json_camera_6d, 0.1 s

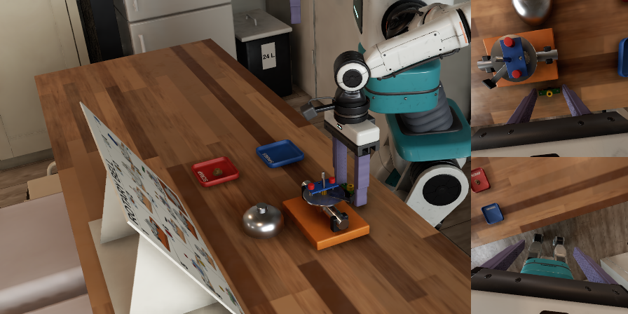R 152 -375 1522, 9 86 50, 7 -51 86, 128. L 233 67 1212, 9 86 50, -36 -44 82, 66. Base. Camera 1616, -9 -86 -50
{"right": {"position": [0.152, -0.375, 1.522], "rotation": [-0.993, 0.044, 0.106, 0.070, -0.505, 0.860], "gripper": 0.128}, "left": {"position": [0.233, 0.067, 1.212], "rotation": [-0.928, 0.255, -0.273, -0.363, -0.441, 0.821], "gripper": 0.066}, "base": [0.000, 0.000, 0.000]}

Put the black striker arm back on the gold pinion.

{"right": {"position": [0.153, -0.374, 1.522], "rotation": [-0.993, 0.044, 0.106, 0.070, -0.505, 0.860], "gripper": 0.128}, "left": {"position": [0.233, 0.067, 1.212], "rotation": [-0.928, 0.255, -0.273, -0.363, -0.440, 0.821], "gripper": 0.049}, "base": [0.000, 0.000, 0.000]}
